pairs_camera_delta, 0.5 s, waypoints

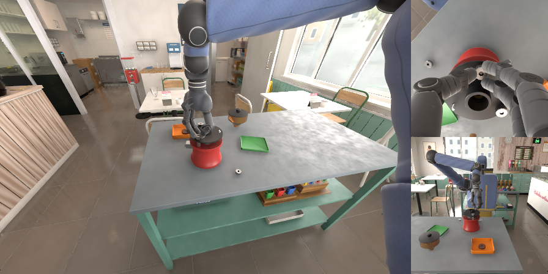R -28 -17 566, 0 82 57, -84 -31 44, 7, tips 0 -15 176, 15 13 177, -15 14 178. Camera 1336, 0 -82 -57

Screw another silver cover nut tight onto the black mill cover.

position x=-2 y=-3 z=-4 rotation rx=-0.4 ry=+33.9 rz=+23.5 grip=-2 thumb thumb_x=+0 thumb_y=+1 thumb_z=+0 index index_x=+0 index_y=+0 index_z=+0 middle middle_x=+0 middle_y=+1 middle_z=+0
